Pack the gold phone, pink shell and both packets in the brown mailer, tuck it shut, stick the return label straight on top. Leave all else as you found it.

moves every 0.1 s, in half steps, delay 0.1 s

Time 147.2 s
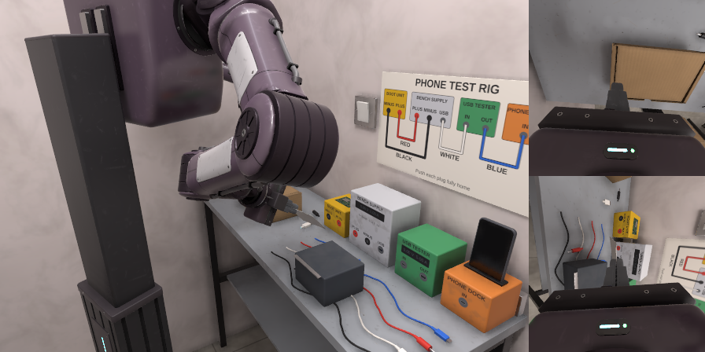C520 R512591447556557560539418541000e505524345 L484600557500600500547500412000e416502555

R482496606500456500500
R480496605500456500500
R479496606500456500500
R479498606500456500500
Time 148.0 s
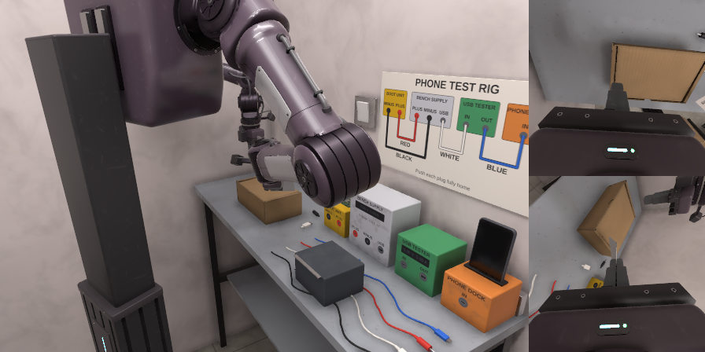C520 R504589495508557582505418557000e522538365 L484600557500600500547500412000e416502555

R481496600499456502500
R481496600499456502500
R483496594499458502500
R483496587499462502500
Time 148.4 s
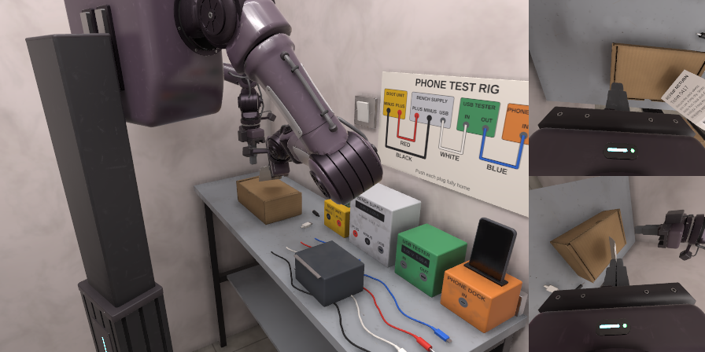C520 R500589517481557580486418555000e529546386 L484600557500600500547500412000e416501555

R486496567499470502500
R489496542500480500500
R494496518500490500500
R498496503500496500500
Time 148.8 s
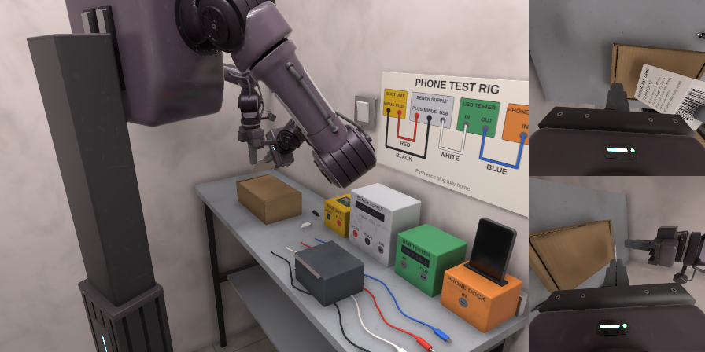C520 R497588533463557574474418551000e532547406 L484600558500600500547500412000e416501555

hold
hold
hold
hold
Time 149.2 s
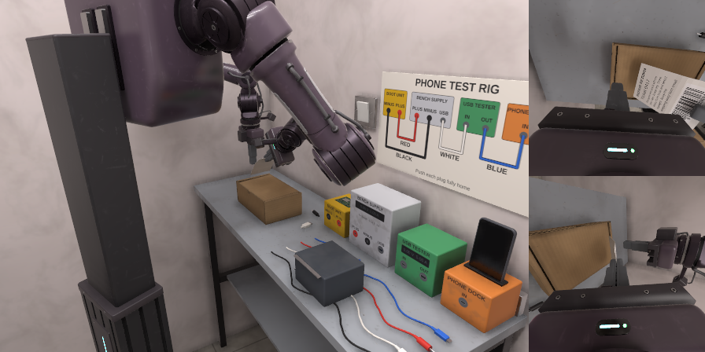C520 R497588533462557573473418550000e533547407 L484600557500600500547500412000e416501555

R501500498
hold
R501498498
R501498498
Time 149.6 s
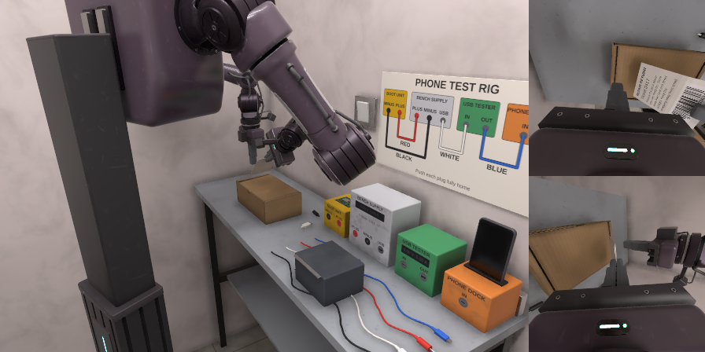C520 R497588533462557573473418550000e533547407 L484600557500600500547500412000e416501555

hold
hold
R498518499
R497540500
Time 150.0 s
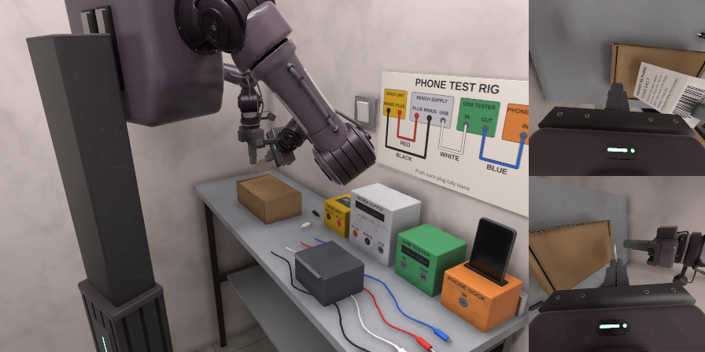C520 R498588534462557573473418550000e533547407 L484600557500600500547500412000e416501555

R498546496
R502542491498500499500 L501500496
R506538485 L509512482
R507536480 L516526467
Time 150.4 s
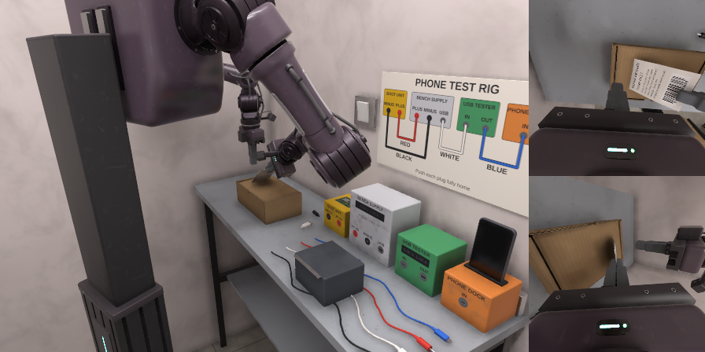C520 R498598533462558572473418551000e531548408 L484600557500600500547500412000e416502555

R509536482 L522536457
R506534485 L525542452
R504530488 L520538463502500501500
R502526491 L511532478
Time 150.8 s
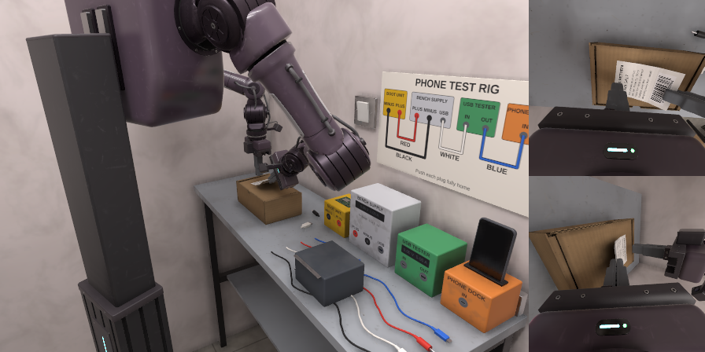C520 R500606530462558572473418551000e530549406 L490609548500600500547500412000e422507553

R499514494 L504526488
R498504499500500500514 L500524493
R498498499 L498512496
L497508498
